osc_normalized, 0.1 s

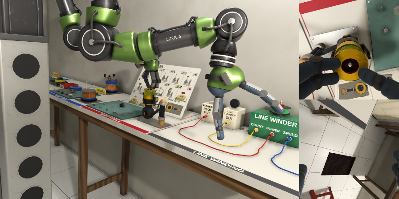R 235 -555 185, 19 -55 -82, 46 -68 56, 126, tips 0 -75 146, 12 74 147, -12 74 147. L 478 5 157, 5 2 -100, 31 95 3, 24, tips 0 21 129, 12 -20 130, -12 -20 130. Base. Camera -327 -747 338, 72 67 -21, 69 -72 7

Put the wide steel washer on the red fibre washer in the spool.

[0.000, 0.000, 0.000, 0.000, 0.000, 0.000, -1.00, 0.000, 0.000, 0.000, 0.000, 0.000, 0.000, 0.000, 0.000, 0.000, 0.004, 0.004, 0.039, 0.000, 0.000, 0.000, 0.59, 0.000, 0.000, 0.000, 0.000, 0.000, 0.000, 0.000, 0.000, 0.000, 0.000, 0.000, 0.000]
